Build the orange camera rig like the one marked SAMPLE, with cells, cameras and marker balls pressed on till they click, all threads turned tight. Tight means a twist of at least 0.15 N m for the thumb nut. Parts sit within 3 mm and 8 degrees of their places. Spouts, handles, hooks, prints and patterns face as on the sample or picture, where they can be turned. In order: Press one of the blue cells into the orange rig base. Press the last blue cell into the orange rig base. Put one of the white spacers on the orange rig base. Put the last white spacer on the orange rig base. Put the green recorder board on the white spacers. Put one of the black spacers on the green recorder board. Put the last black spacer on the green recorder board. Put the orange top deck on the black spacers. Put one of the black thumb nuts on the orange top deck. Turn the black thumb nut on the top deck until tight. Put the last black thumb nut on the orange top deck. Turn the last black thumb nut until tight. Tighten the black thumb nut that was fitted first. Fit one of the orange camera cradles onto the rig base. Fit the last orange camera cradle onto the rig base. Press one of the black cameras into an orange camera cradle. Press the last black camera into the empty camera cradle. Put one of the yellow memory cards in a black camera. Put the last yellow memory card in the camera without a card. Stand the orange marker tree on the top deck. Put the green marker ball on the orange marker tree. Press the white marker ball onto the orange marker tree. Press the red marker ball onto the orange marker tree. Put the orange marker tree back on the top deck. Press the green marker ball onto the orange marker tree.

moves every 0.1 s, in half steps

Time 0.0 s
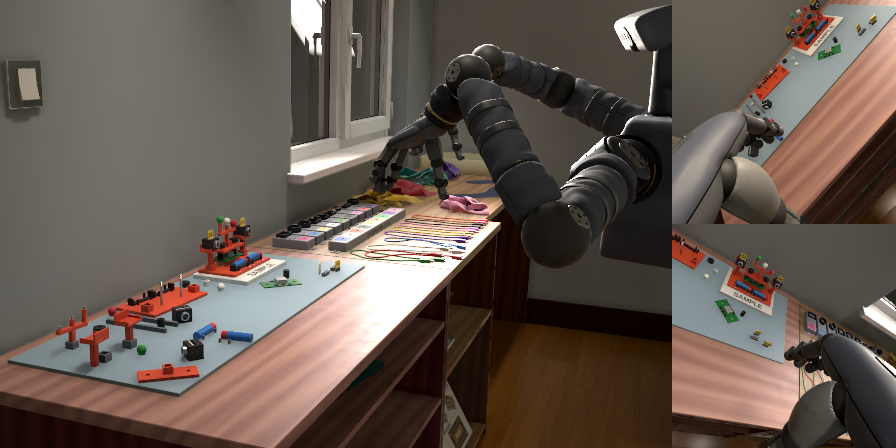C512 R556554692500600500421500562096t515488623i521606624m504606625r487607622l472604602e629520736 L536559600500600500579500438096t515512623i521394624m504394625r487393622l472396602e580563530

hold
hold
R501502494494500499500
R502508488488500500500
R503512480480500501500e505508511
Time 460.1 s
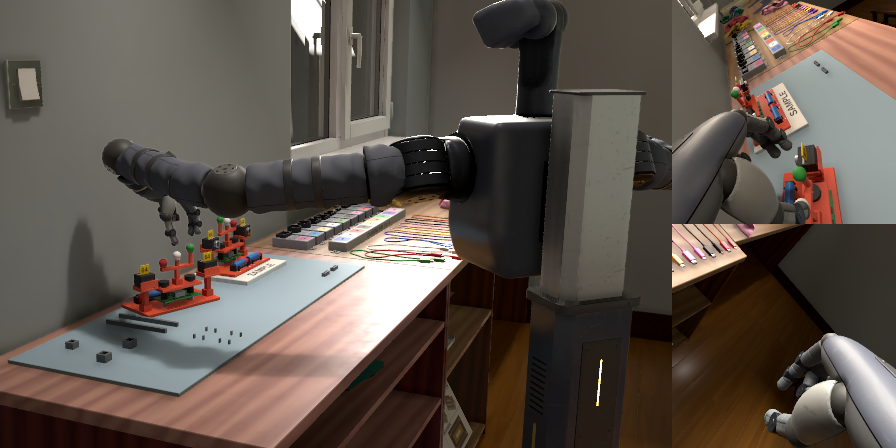C512 R655586788509600499523499597013t515527624i515566626m507544574r490540566l478539560e695564706 L421598674525597500460510409056t515488625i524418626m506418625r490459563l478461558e455562603

L486514480533544512500r500500502
L486516482529538508500r500500502l501500501
L490516487524530505500
L495510493514516504500
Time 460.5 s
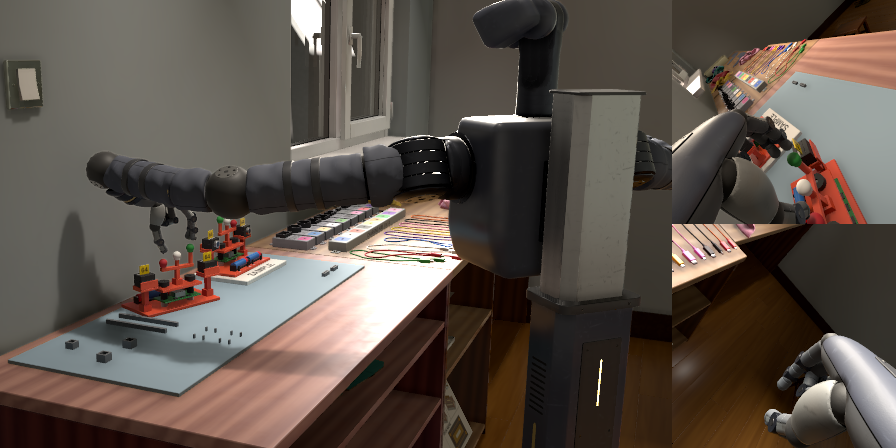C512 R655586788509600499523499597013t515527624i515566626m507544574r490540566l478539560e695564706 L418600670519597516435525429056t515489625i524418626m506418625r490459566l479461559e456564609

L498502498
L500500498500502500500
hold
hold
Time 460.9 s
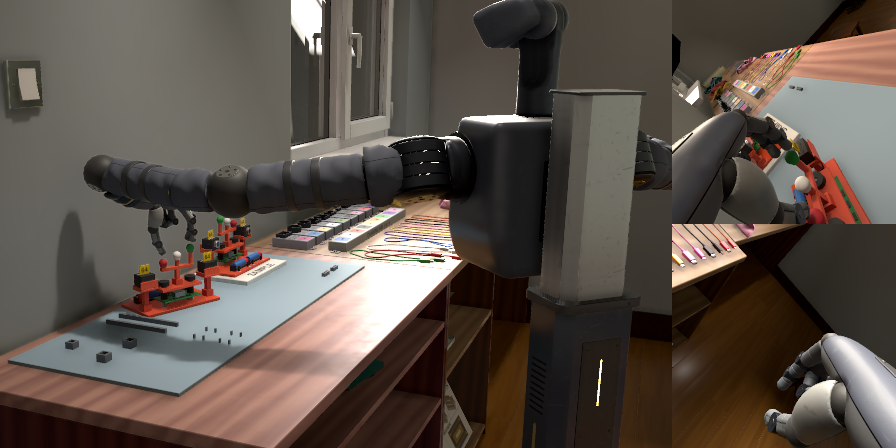C512 R655586788509600499523499597013t515527624i515566626m507544574r490540566l478539560e695564706 L417601670519596519431527433056t515489625i524418626m506418625r490459566l479461559e456563610

L500504500502500496500
L500508500505500493500
L500512500
L500512500
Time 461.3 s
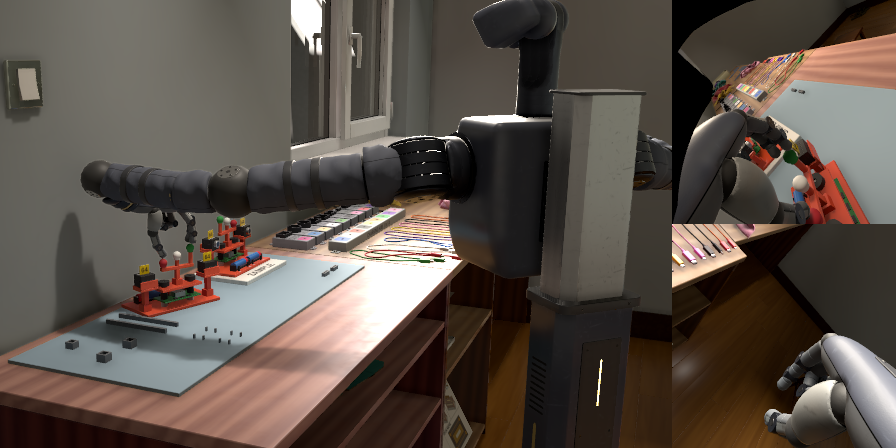C512 R655586788509600499523499597013t515527624i515566626m507544574r490540566l478539560e695564706 L417603670523595521432531434056t515489625i524418626m506418625r490459566l479461559e456564612

L500510498
L500510498
L500512500t500501500
L498514500500502500500i499500500
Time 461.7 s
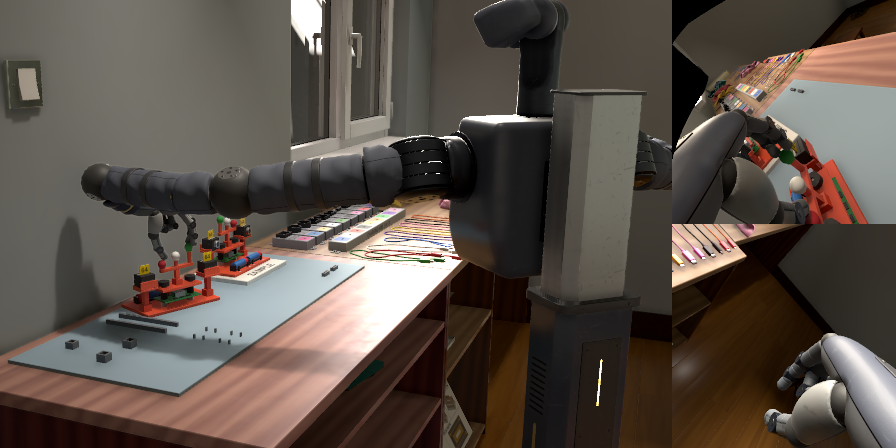C512 R655586788509600499523499597013t515527624i515566626m507544574r490540566l478539560e695564706 L417604670523595521432531434054t515487624i524418626m506417625r490459566l479461559e456565613

L498512500t500503500
hold
Lt499506500i500501499
hold
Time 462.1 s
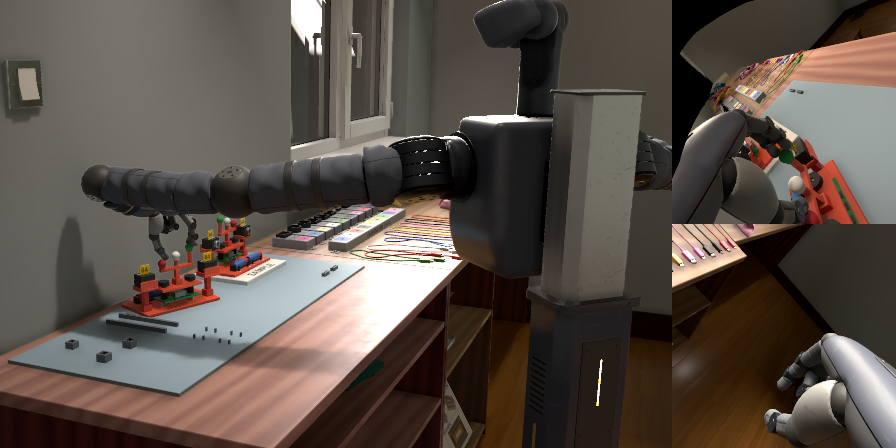C512 R655586788509600499523499597013t515527624i515566626m507544574r490540566l478539560e695564706 L418604670523595522431532435053t515485624i524417626m506417625r490459566l479461559e456564614

Lt499507500
Lt499507500i499501500
Lt499508500
Lt499508500m501501501
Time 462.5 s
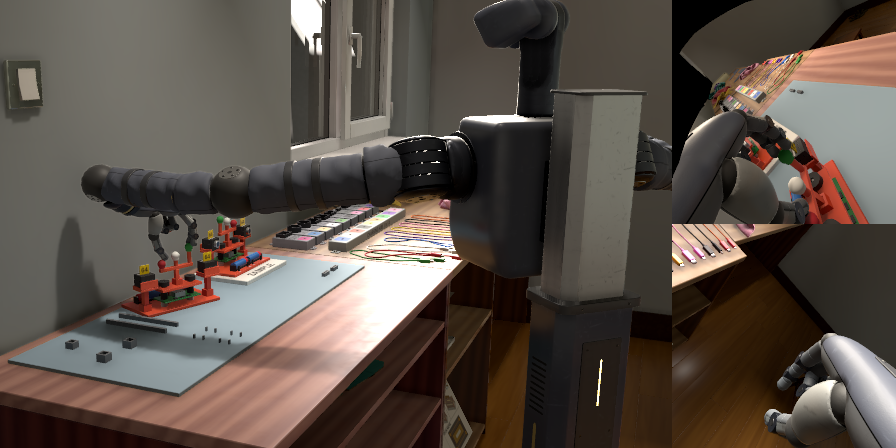C512 R655586788509600499523499597013t515527624i515566626m507544574r490540566l478539560e695564706 L418604670523595522431532435054t515486624i524417625m506417625r490459566l479461559e456564614

Lt499508500i500501501
Lt499509500
hold
Lt499509500
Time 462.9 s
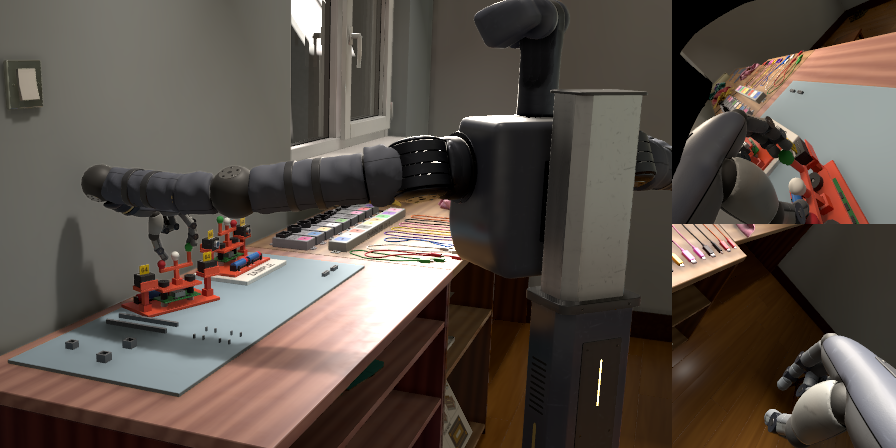C512 R655586788509600499523499597013t515527624i515566626m507544574r490540566l478539560e695564706 L418604670523595522431532435054t515487624i524418626m506418626r490459566l479461559e456565614

hold
L495504495t499509500m500501500
L493498495t499510500
L489496494500500500500
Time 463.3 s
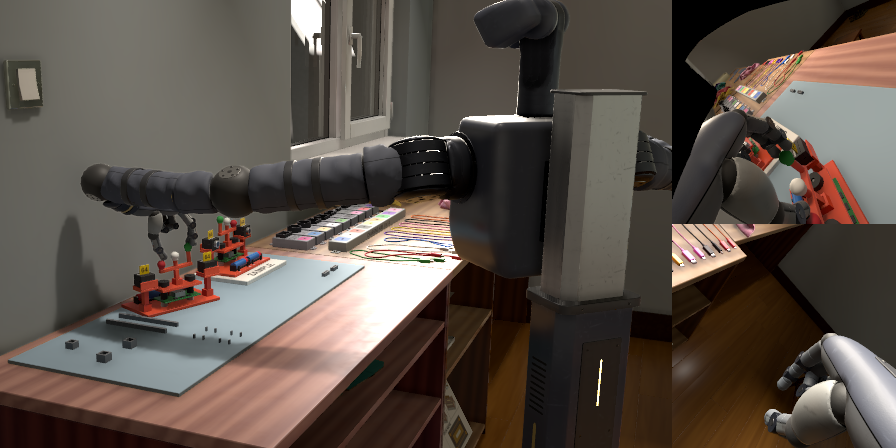C512 R655586788509600499523499597013t515527624i515566626m507544574r490540566l478539560e695564706 L417604670523595522431532435056t515490625i524418626m506418625r490459566l479461559e456564614

L491496495502502496500
L497496496502504496500t499503500
Lt500495500
Lt500493500m501500499
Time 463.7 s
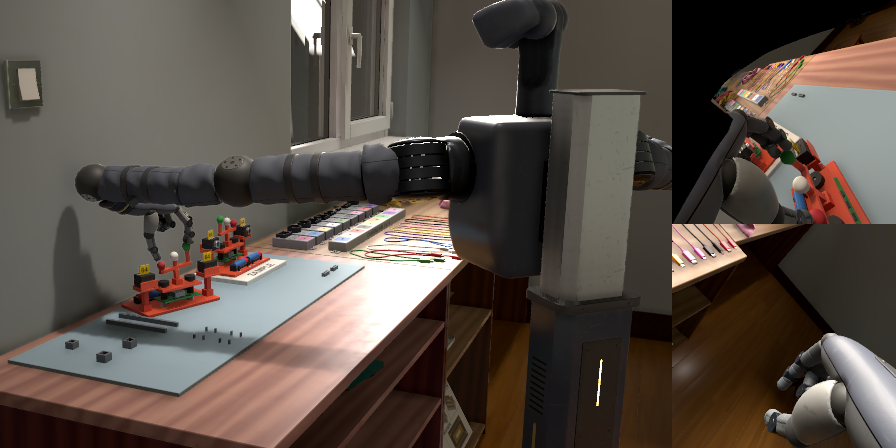C512 R655586788509600499523499597013t515527624i515566626m507544574r490540566l478539560e695564707 L416603669525594523431534436063t514496625i524418626m506418626r490459566l479461559e457560621

Lt501493500
hold
Lt500498500
Lm499500500
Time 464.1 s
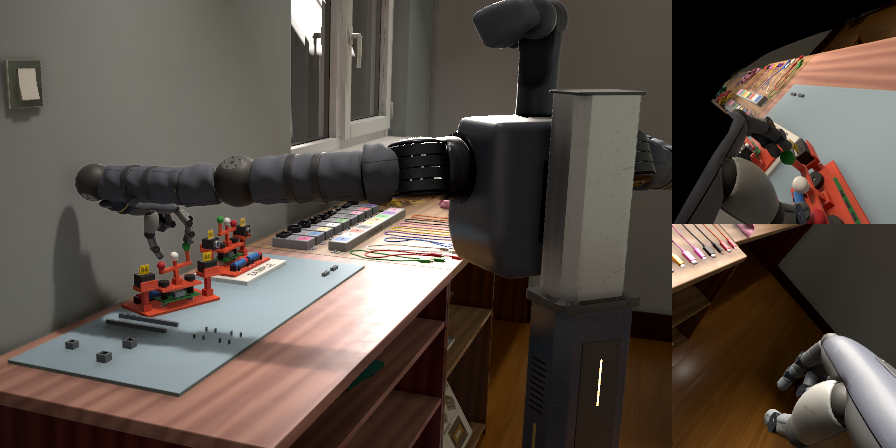C512 R655586788509600499523499597013t515527624i515566626m507544574r490540566l478539560e695564707 L416603669525594523431534436056t515489624i524418626m507418625r490459566l479461559e457560621

hold
L498502500500498500500
L498504502498494502500
L502502502496492503500
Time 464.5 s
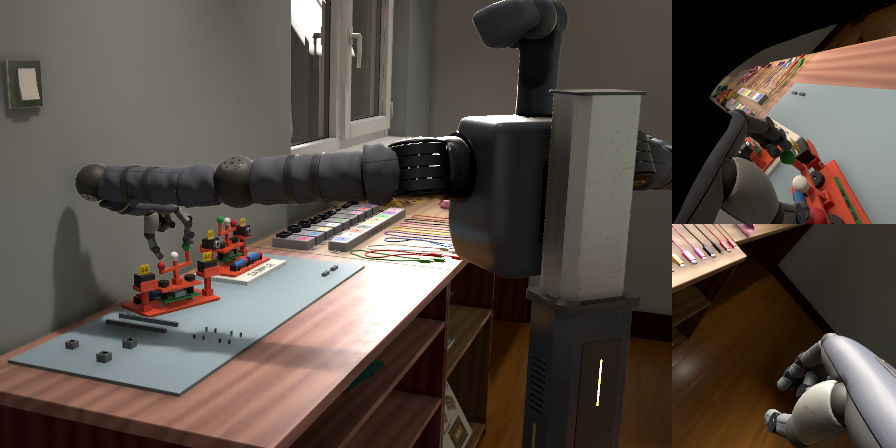C512 R655586788509600499523499597013t515527624i515566626m507544574r490540566l478539560e695564706 L416603669525594523431534436056t515489624i524418626m506418625r490459566l479461559e457562619

L506500499496490503500i500500499
L506500501498492504500
L504502502
L502504502500498502500m500501501e498496486
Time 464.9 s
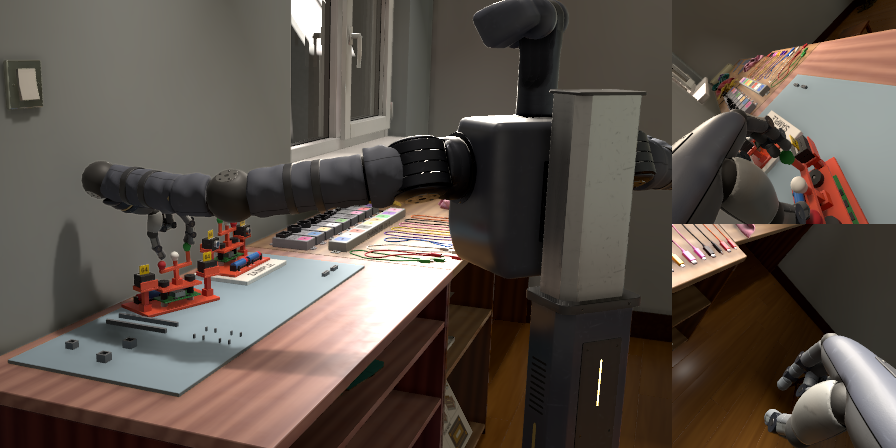C512 R655586788509600499523499597013t515527624i515566626m507544574r490540566l478539560e695564706 L417603670521596521434530431056t515489624i524418625m506417625r490459566l479461559e456565609

L502506502i500500501
hold
L500506500
Lt500501500
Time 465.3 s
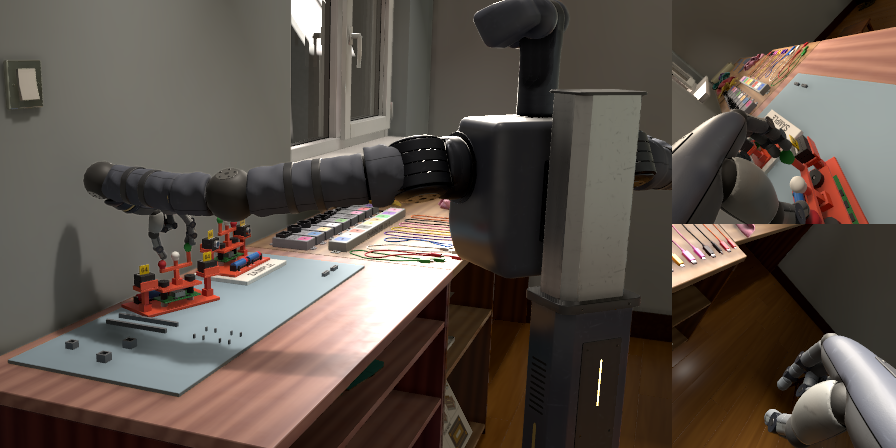C512 R655586788509600499523499597013t515527624i515566626m507544574r490540566l478539560e695564706 L417604670520596521434529430056t515488624i524418626m506417626r490459566l479461559e456565607

hold
Lm501501500
Lt500502500
L498504498498500500500
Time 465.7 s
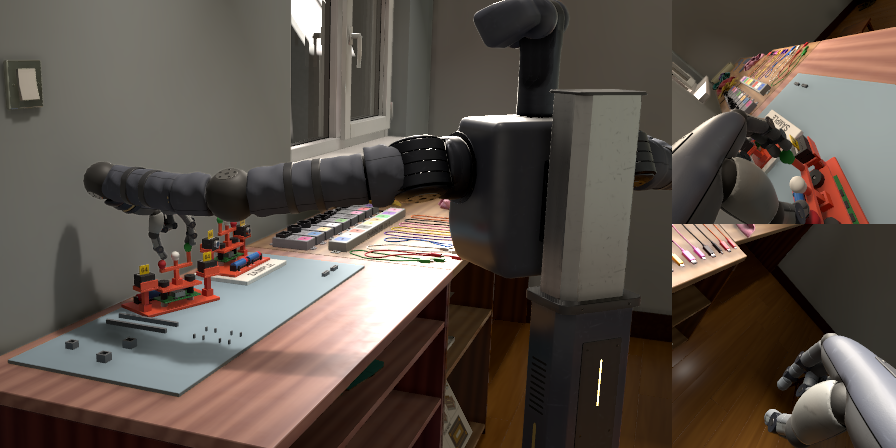C512 R655586788509600499523499597013t515527624i515566626m507544574r490540566l478539560e695564706 L417604670520596522435529430055t515487624i524418626m507417626r490459566l479461559e456565607

L498504500496500503500t500503500
L500504500493500505500i500501499m500502499
L500504500493500505500
L498504500493500505500
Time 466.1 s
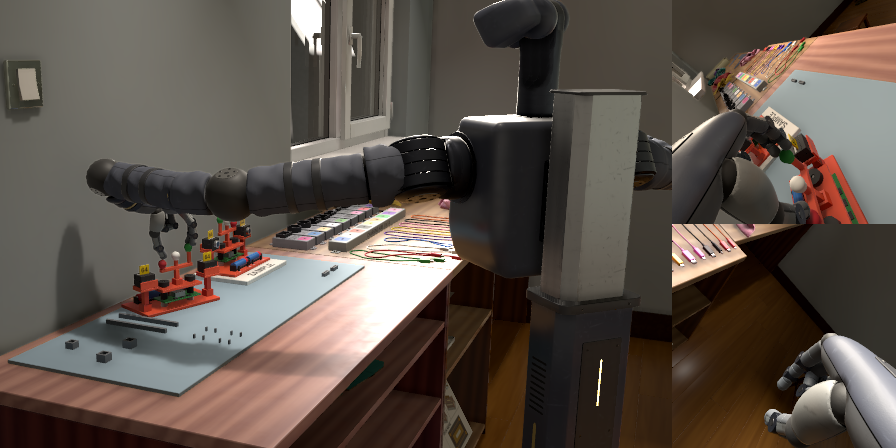C512 R655586788509600499523499597013t515527624i515566626m507544574r490540566l478539560e695564706 L417604670518597518434525429057t515489624i524418625m507417625r490459566l479461559e456564606

L496508498
L497512496t499500500i499501500m500503500
L495516495t500499500
L495520495i499502501m500504500
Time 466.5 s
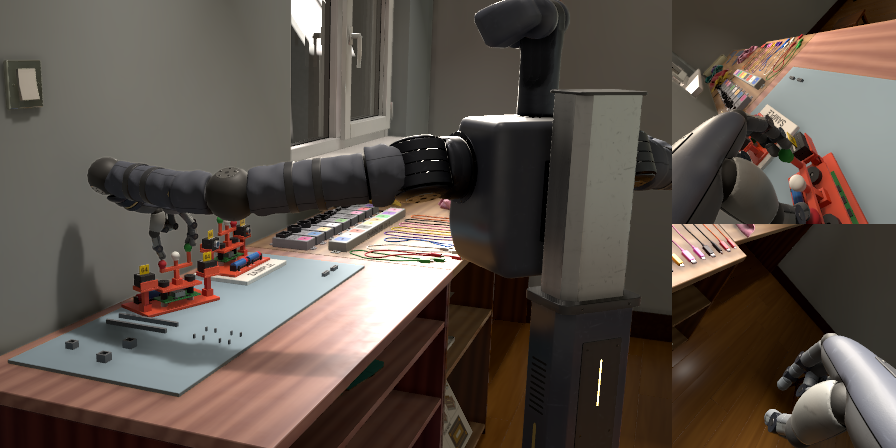C512 R656586788509600499523499597013t515527624i515566626m507544574r490540566l478539560e695564706 L417604670516597517434524429058t515490624i524417625m506416625r490459566l479461559e456564606

hold
Lm500505500
hold
Li499504500m500506500
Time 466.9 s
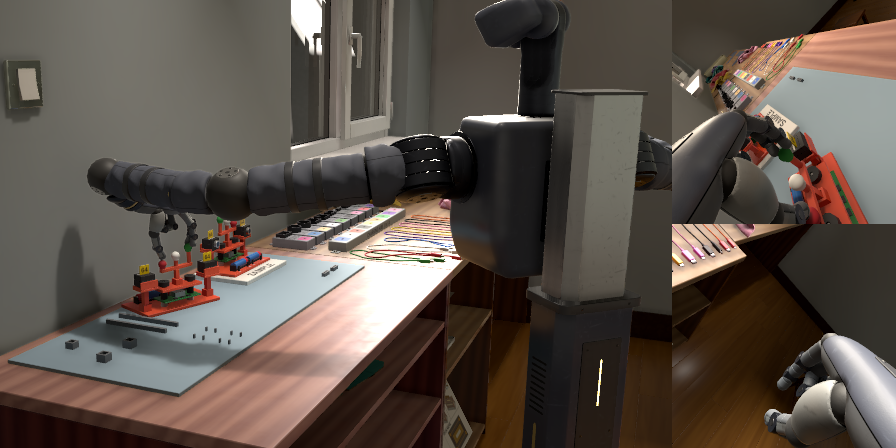C512 R656586788509600499523499597013t515527624i515566626m507544574r490540566l478539560e695564706 L417604670516597518434524429058t515489624i524416626m506416625r490459566l479461559e456564606

hold
hold
Lt501499500i499505500m501507500
hold
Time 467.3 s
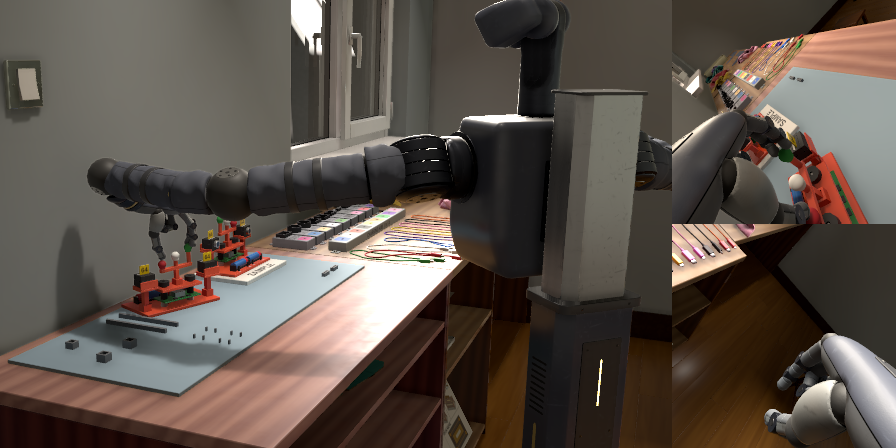C512 R656586788509600499523499597013t515527624i515566626m507544574r490540566l478539560e695564706 L417604670516597518434524429058t515489624i524416625m506416625r490459566l479461559e456564606

L496512499
L498502502i499505500
L498496500500500498500i499505500m501507499
L496492498505500495500
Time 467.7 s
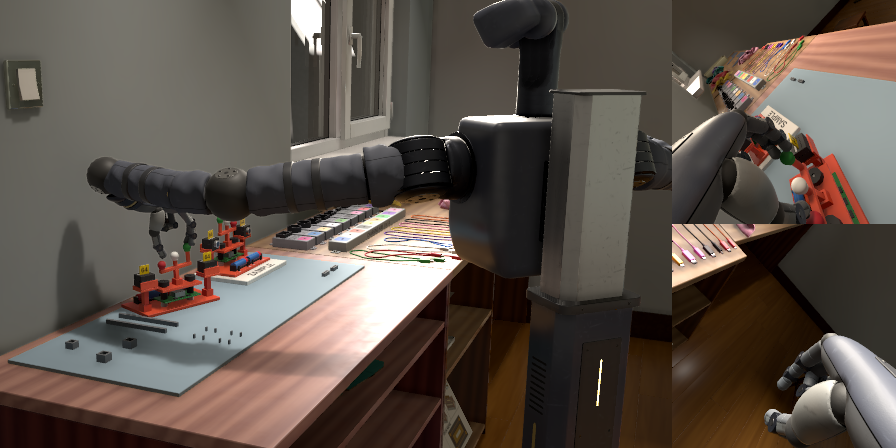C512 R655586788509600499523499597013t515527624i515566626m507544574r490540566l478539560e695564706 L417603670518597518434525429053t515488624i523420625m506420625r490459566l479461559e456564606

L495492493509500493500
L493494491509500491500
L493496493507500493500t499500500i500498500m500501500
Li501497500m499500500
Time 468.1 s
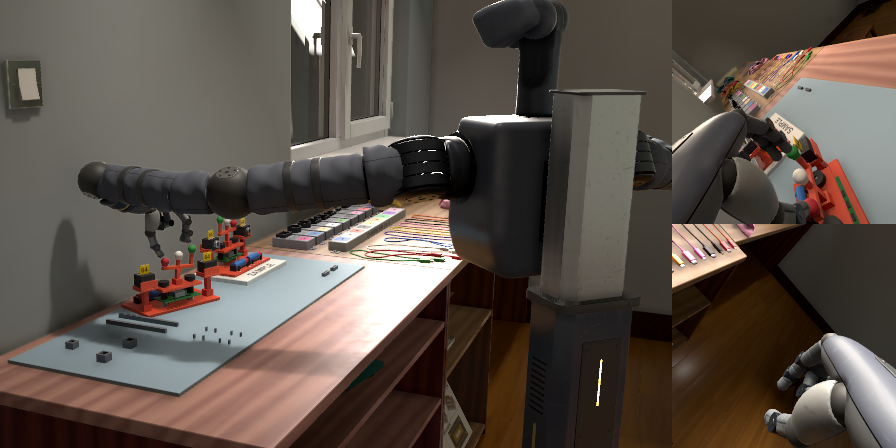C512 R655586788509600499523499597013t515527624i515566626m507544574r490540566l478539560e695564707 L416602669523594524436533431052t515488624i523421625m507423625r490459566l479461559e456564609

Li501497500m499496500
Lm500495500
Li500499500
L504500502496502503500
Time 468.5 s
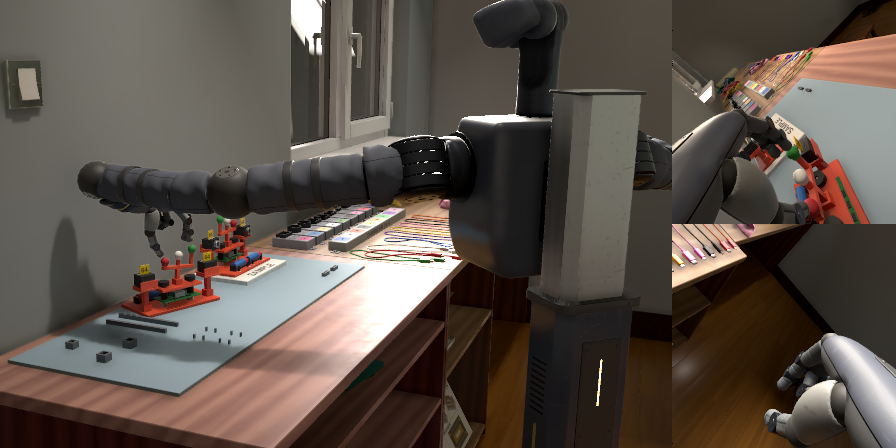C512 R655586788509600499523499597013t515527624i515566626m507544574r490540566l478539560e695564706 L416602669522595523435532431055t515488624i524418625m507418625r490459566l479461559e456564610

L507500505491502509500
L509502507489502511500
L509502507488502513500
L505504505493502509500
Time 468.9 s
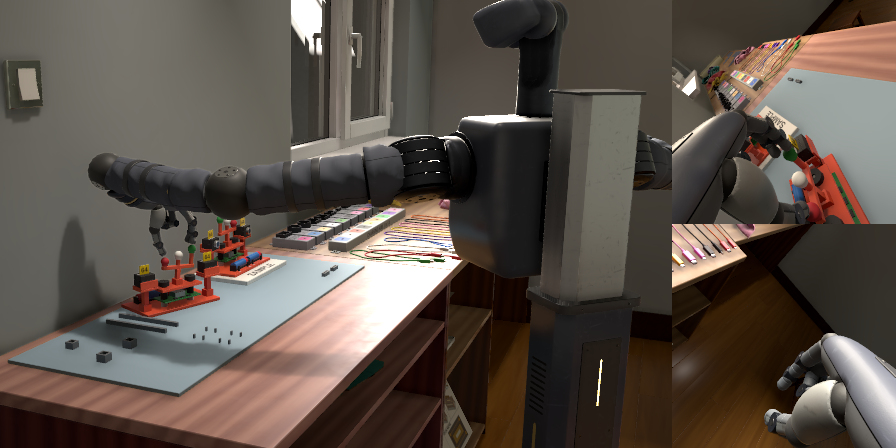C512 R655586788509600499523499597013t515527624i515566626m507544574r490540566l478539560e695564706 L417602670515598515432521430055t515488624i524418625m507418625r490459566l479461559e456564607

L502504502
L500506500
L500506500
L500508498
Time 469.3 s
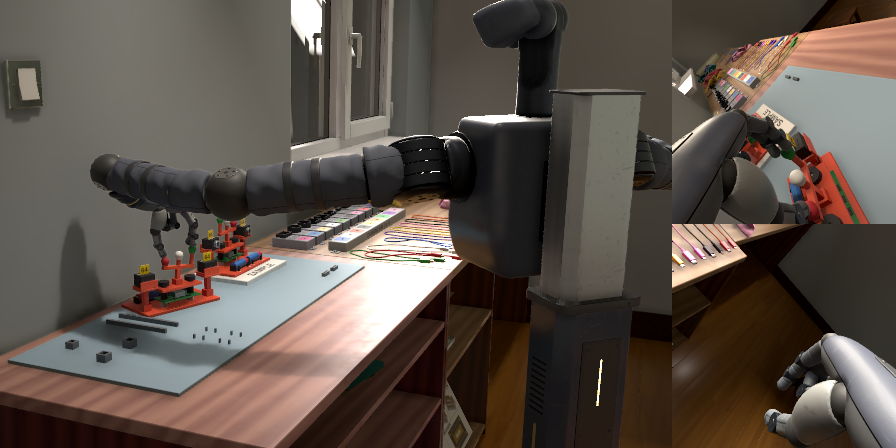C512 R655586788509600499523499597013t515527624i515566626m507544574r490540566l478539560e695564706 L417603670514598515432521430055t515488624i524418625m507418625r490459566l479461559e456564606

L500510498
L498514498
L498518500t501501500
L498518500498500500500
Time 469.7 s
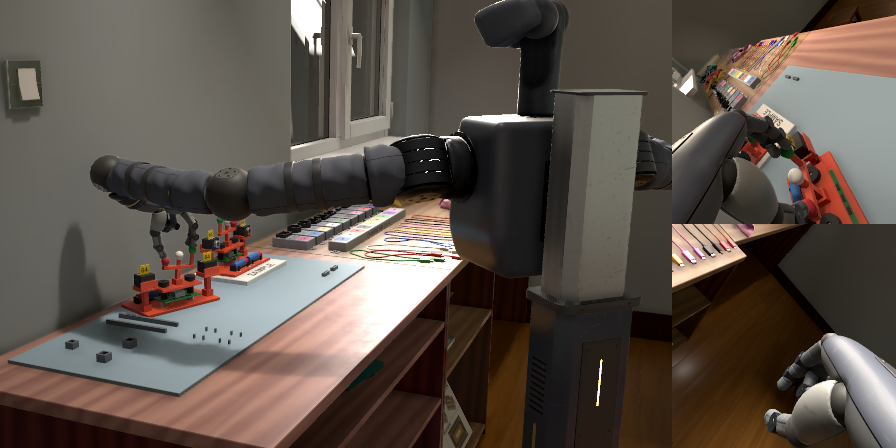C512 R655586788509600499523499597013t515527624i515566626m507544574r490540566l478539560e695564706 L417604670514598516432521430056t514488624i524416625m507418625r490459566l479461559e456564606

L498518500i500502500m499500501
hold
Li500503500
Lt502502501i499503500m500498501
Lm501497501
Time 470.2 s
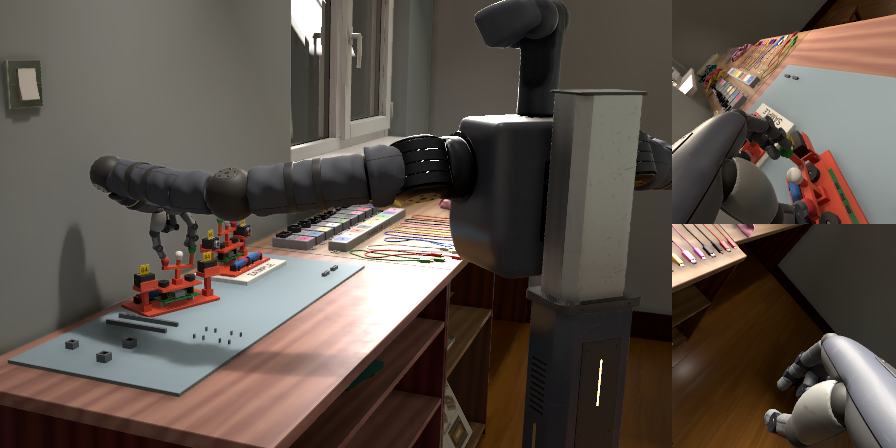C512 R655586788509600499523499597013t515527624i515566626m507544574r490540566l478539560e695564706 L417604670514598515432521430055t514488624i524417625m505419625r490459566l479461559e456564606

L500512502501500496500i499503500
L498504502503500494500t503502501
L498502500505500493500m501496501
L498504500509500491500m501495501
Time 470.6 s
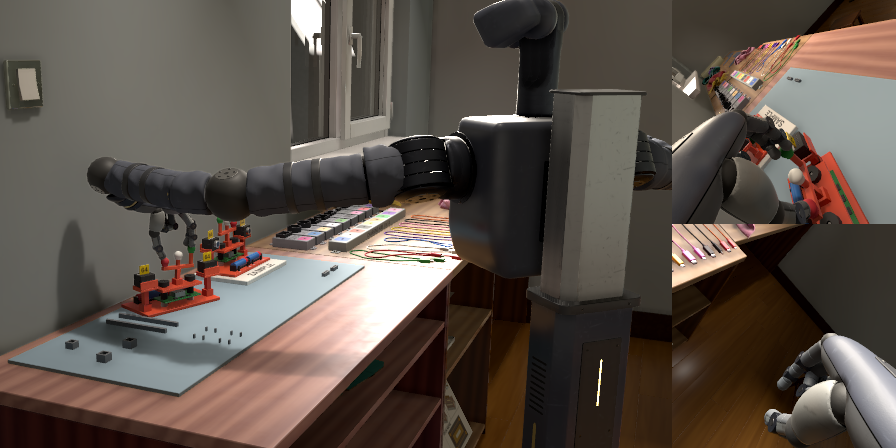C512 R655586788509600499523499597013t515527624i515566626m507544574r490540566l478539560e695564706 L417604669517597517432524430055t516489625i524419625m506420625r490459566l479461559e456564607

L498504498511498489500
L496504498512498487500i499500500
L496506498509500489500
L498506498t500500499i500499500
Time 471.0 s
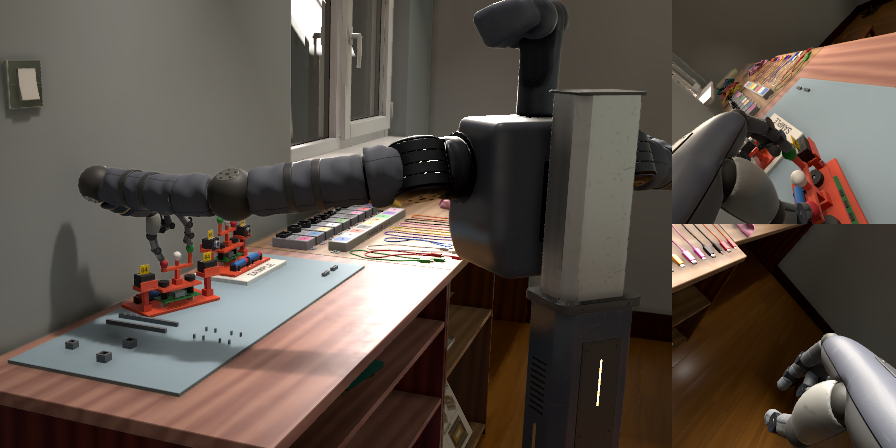C512 R655586788509600499523499597013t515527624i515566626m507544574r490540566l478539560e695564706 L416603669523594525435534432058t516491625i523420625m507415626r490459566l479461559e456565610

L500506500502500496500t500499499m500501499
Li500499500m500502499
Lt500498500i500499500m500503499
hold
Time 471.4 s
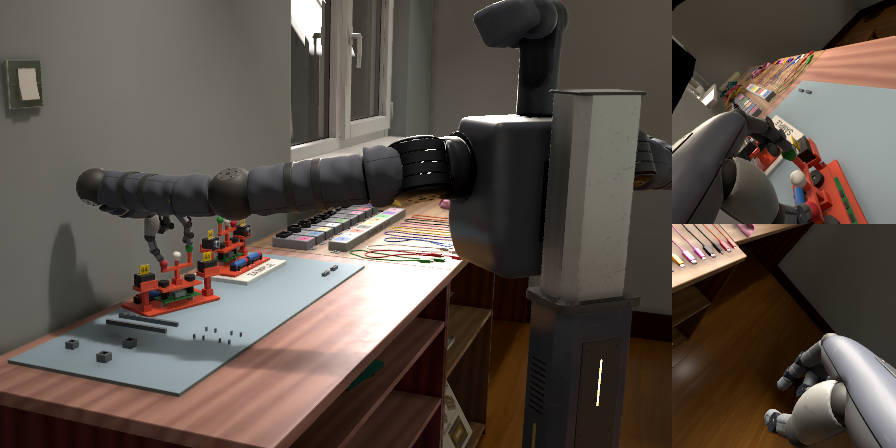C512 R655586788509600499523499597013t515527624i515566626m507544574r490540566l478539560e695564706 L416604669524593526436536432059t516491624i523419625m507416625r490459566l479461559e456565611

Lt499497500m499503500
L502502502498500502500
L502500502493498505500t499496500
L504498502493496505500m500499500
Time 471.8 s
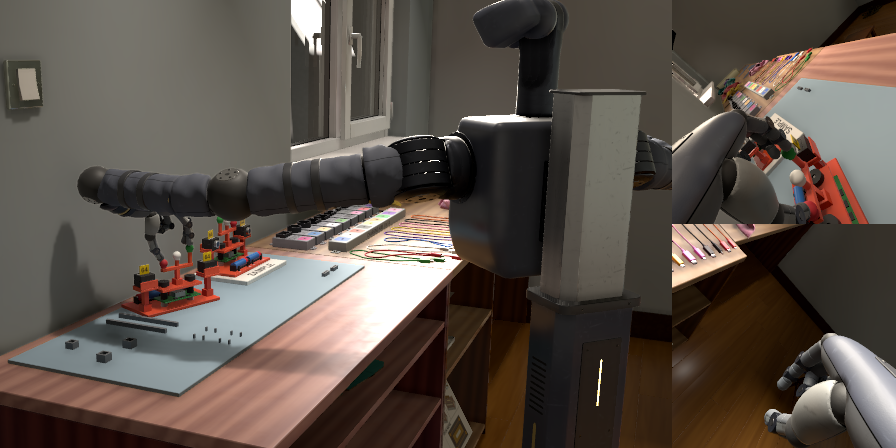C512 R655586788509600499523499597013t515527624i515566626m507544574r490540566l478539560e695564706 L416604669522595524435533431056t515489624i523418625m506419625r490459566l479461559e456565609

L506498503496496503500t500497500
L506498503498498502500
L503500504
hold
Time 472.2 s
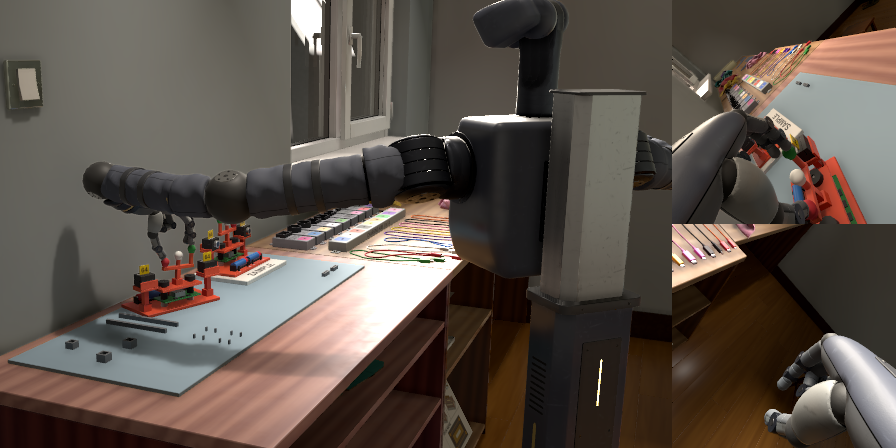C512 R655586788509600499523499597013t515527624i515566626m507544574r490540566l478539560e695564706 L417603669520596522436529429055t514488624i523418625m506418625r490459566l479461559e456565606

L502502502t501499500
L502506502
L502510500t501499501
hold
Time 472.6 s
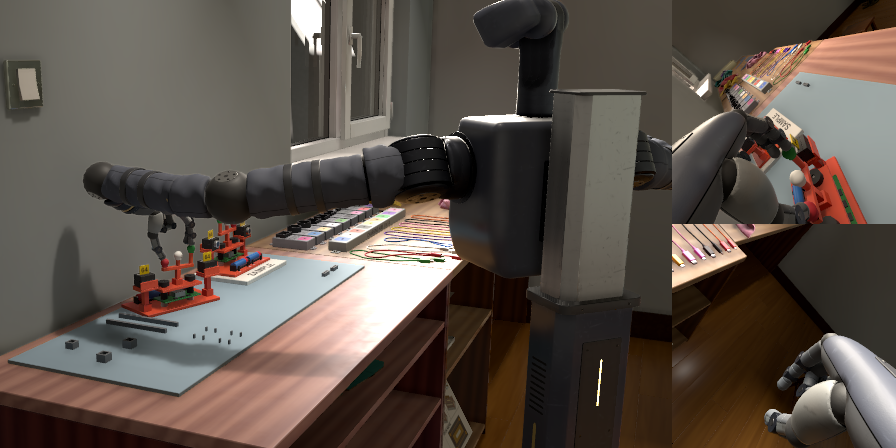C512 R655586788509600499523499597013t515527624i515566626m507544574r490540566l478539560e695564706 L417604669520596522436529429057t514490624i523418625m506418625r490459566l479461559e456565606

L502508502t502497501
L500508502500500500500
Lt502496500
Lt502500500i501502500m501501500
L500504502t501501499i500505500m500505500
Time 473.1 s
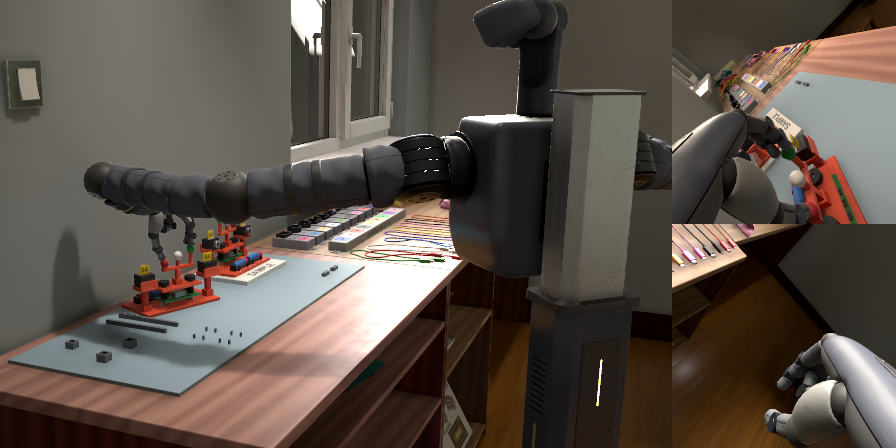C512 R655586788509600499523499597013t515527624i515566626m507544574r490540566l478539560e695564706 L417604669519596522436529429058t515490625i524418625m506418625r490459566l479461559e456565605

L500500500i500505500m500505500
L500496498t500501500i500505500m500505500
L498494498i500505500m500505500
L498488498500496500500i500505500m500505500
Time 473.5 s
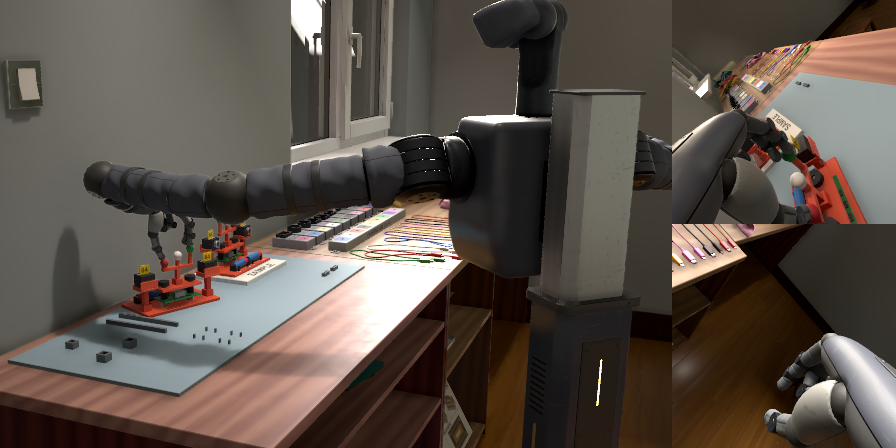C512 R655586788509600499523499597013t515527624i515566626m507544574r490540566l478539560e696564706 L417603669520596522436529429053t515492624i524423625m506424625r490459566l479461559e456565605

L498484498498490500500i500505500m500505500
L497484494498478500500i500505500m500505500
L497488492498466500500i500505500m500505500e500484421
L495492489496456501500i500505500m500505500
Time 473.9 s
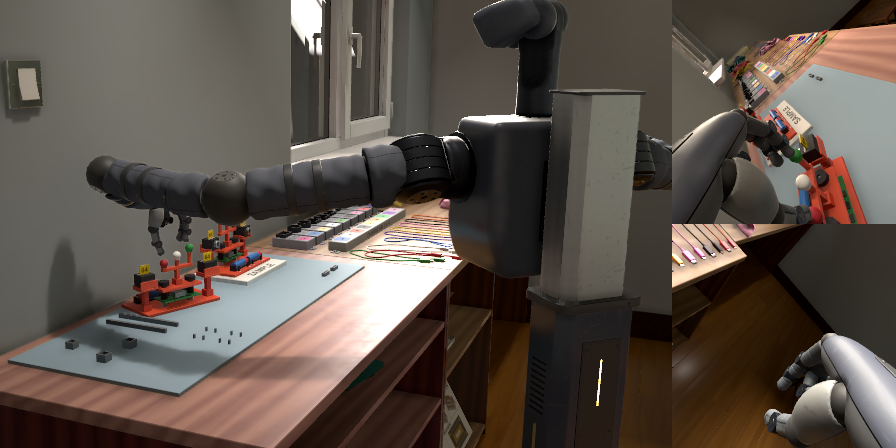C512 R655586788509600499523499597013t515527624i515566626m507544574r490540566l478539560e695564706 L416600669517596522444528422048t515492625i524428625m506430625r490459566l479461559e456563595

L496494487494450499500i500505500m500505500
L497496490494446497500i500505500m500505500
L495498489496444498500i500505500m500505500
L495500489496444499500i500505500m500505500
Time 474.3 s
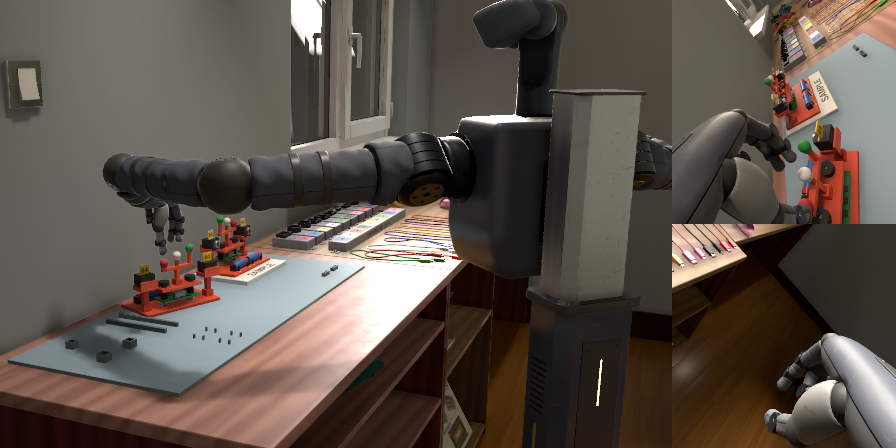C512 R655586788509600499523499597013t515527624i515566626m507544574r490540566l478539560e695564707 L415599666509597523482524405041t515492625i524435625m506437625r490459566l479461559e458554577

L493498489496444499500i500505500m500505500
L493498489494446497500i500505500m500505500
L491498489497446496500i500506500m500505500
L493500491497452496500i500506500m500505500
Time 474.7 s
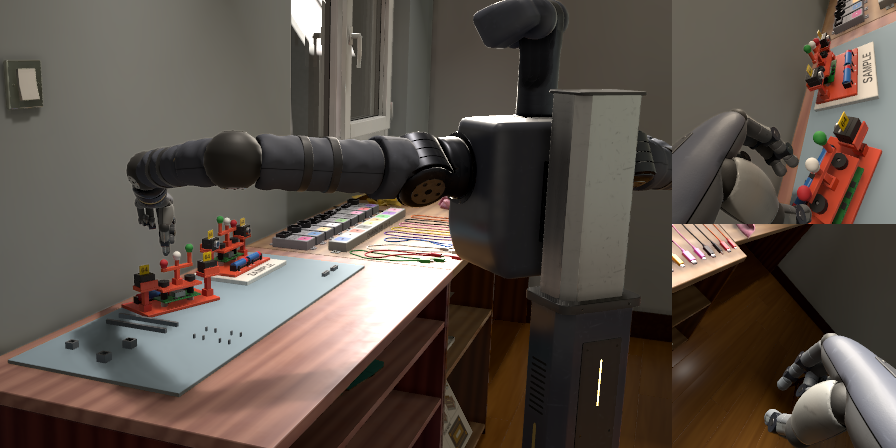C512 R655586788509600499523499597013t515527624i515566626m507544574r490540566l478539560e695564706 L413599663501598521522520404035t515492625i524441626m506443625r490459566l479461559e462542568

L495500493498462498500i500506500m500505500
L496498498500476500500i500506500m500505500
L498498500500490500500t500490499i499503499m500502499
Lt500494500i500502500m500501500
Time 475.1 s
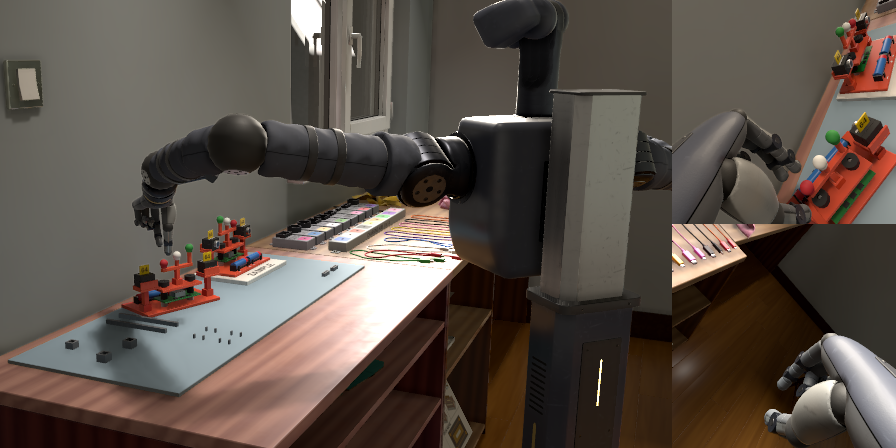C512 R655586788509600499523499597013t515527624i515566626m507544574r490540566l478539560e695564706 L412599663498598520539519410027t515490625i524448626m506448625r490459566l479461559e464537567

Lt500489500i500501500m500501500
Lt500491500i500501500
Lt500490500
Lt500491500
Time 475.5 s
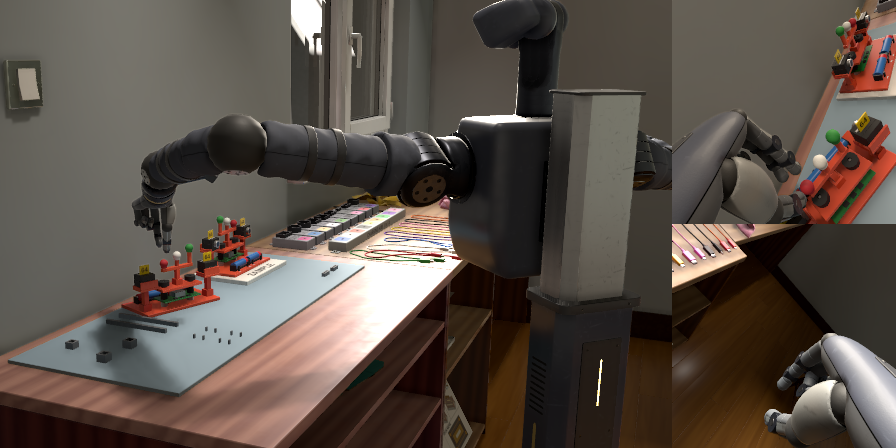C512 R655586788509600499523499597013t515527624i515566626m507544574r490540566l478539560e695564706 L412599663499598520539519410015t515479624i524449626m506449625r490459566l479461559e464537567

Lt500492500
Lt500492500
Lt500493500
Lt500493500
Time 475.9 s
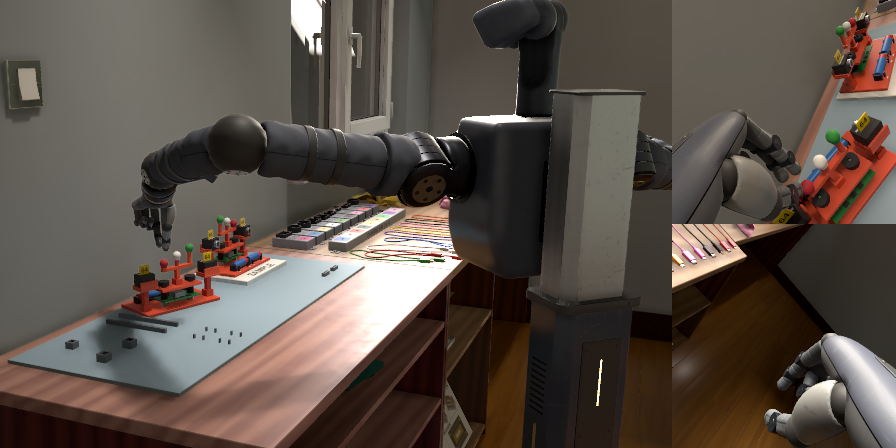C512 R655586788509600499523499597013t515527624i515566626m507544574r490540566l478539560e695564706 L412599663499598520539519410004t515468625i523450625m506449625r490459566l479461559e464537567

L502500502t500494500
R498500500 Lt500494500 B500500501
R496500501 L502500502t500494500 B500500503
R494500503500498500500 L501498504t499494500 B500500505
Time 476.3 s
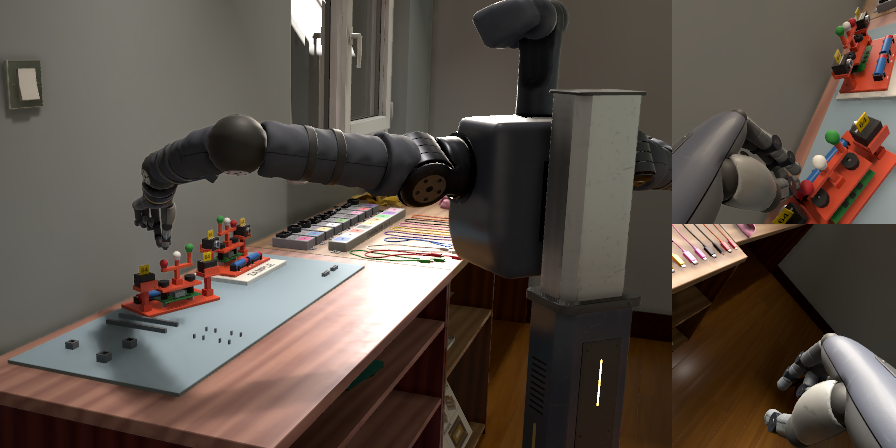C512 R654586788509600499522499597013t515527624i515566626m507544574r490540566l478539560e695564707 L412599662498598520540519410000t516461625i523450625m506449625r490459566l479461559e464537567

R492500503 L501500506t500492498i499504499m500504499 B500500506
R492500501 L503500508500502500500t502482493i498509497m499509496r500500497l500500498 B500500507
R494500501 L504500513t502484493m499508496 B500500508
R494500501500498500500 L506500517500502500500t500495498i499503499m500502499r500500497l501500497 B500500509
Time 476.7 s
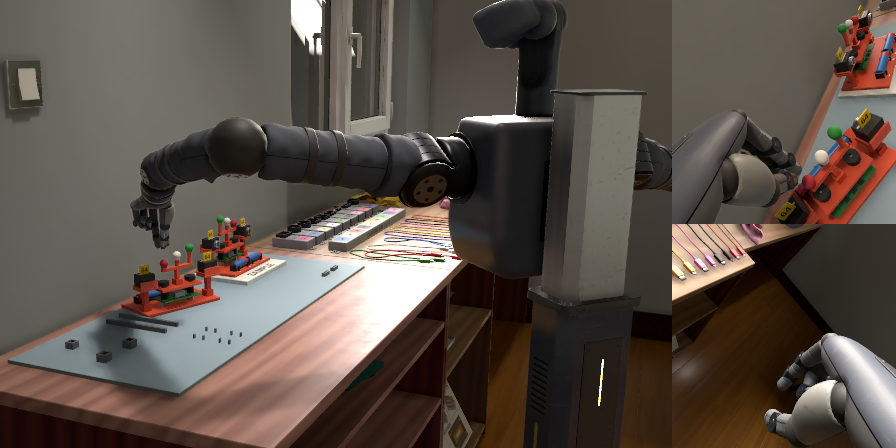C512 R649586790509600499520499598013t515527624i515566626m507544574r490540566l478539560e692565710 L412599661498598520541519411000t515457624i524450625m506451625r490459564l479461558e464539565

R492500503 L507500521500504498500t500499500i499501500m501500500r500500497 B500500510
R492500503 L507500523500504500500t500498499i499501499r500500497l500500498 B500500512
R492498503 L505500525500504500500r500499498l500499498 B500500513
R494498501 L509502527500504500500t500497499r500499500l500499500 B500500514
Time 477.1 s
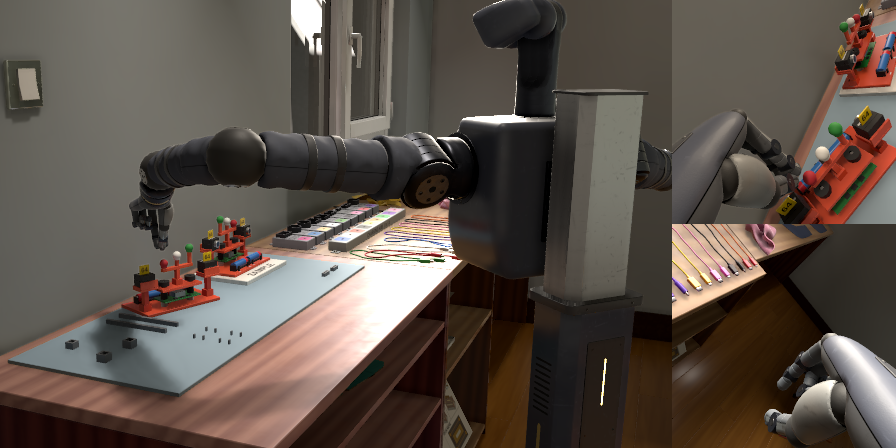C512 R641586792509600500515499599013t515527624i515566626m507544574r490540566l478539560e687565714 L412599659498598520541519411000t515460624i523452625m507450625r490459561l479460555e464543563

R494500501500498500500 L508500531500506500500r500500501l500500501 B500500515
R494502501 L510500534500506500500i501499500m499501499 B500500516
R494500501 L511498538500506500500 B500500517
R494500501 L513500542500506500500 B500500518
